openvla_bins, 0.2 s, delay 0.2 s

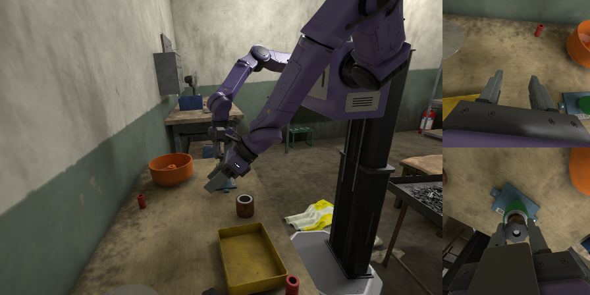R 6 37 847, 7 94 35, -78 -17 60, 42. L -28 100 604, -68 67 32, 9 -35 93, 50. Camera 1246, -7 -94 -34

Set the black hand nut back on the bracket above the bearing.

128 129 127 125 85 112 146 128 128 128 128 128 128 136
